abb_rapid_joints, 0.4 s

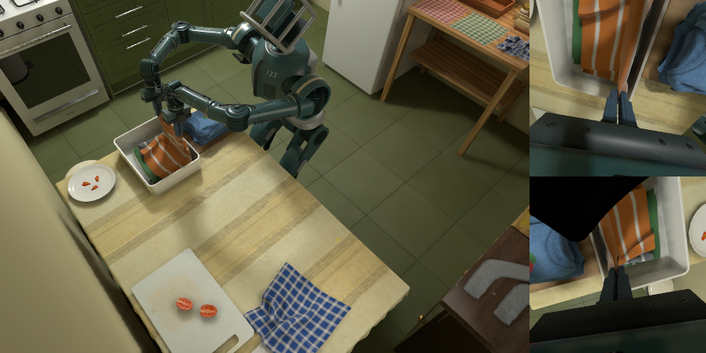R joints 84 53 -79 95 93 -80 -54, 518 -231 938, 15 26 -95, 98 7 17, 3. L joints 97 -7 -96 65 87 -92 -14, 502 -74 940, 16 15 -97, -98 -6 -18, 5. Torso joints 345. Base. Camera 839 1032 2180, -33 -47 -82, -82 57 1
T_ROB_R: MoveAbsJ [83.9,53.5,-78.6,95.2,92.5,-80.3,-54.0], vmax, fine, tool0;
T_ROB_R: g_MoveTo 3.4;
T_ROB_L: MoveAbsJ [97.0,-6.9,-95.7,65.1,87.2,-92.5,-14.0], vmax, fine, tool0;
T_ROB_L: g_MoveTo 4.6;
Set_torso [344.9];
Set_base [0.0,0.0,0.0];

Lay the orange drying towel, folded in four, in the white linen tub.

T_ROB_R: MoveAbsJ [83.4,50.5,-79.1,92.8,89.9,-78.7,-53.6], vmax, fine, tool0;
T_ROB_R: g_MoveTo 3.7;
T_ROB_L: MoveAbsJ [96.1,-4.8,-96.1,65.5,85.0,-89.7,-15.1], vmax, fine, tool0;
T_ROB_L: g_MoveTo 4.7;
Set_base [0.0,-0.1,0.0];
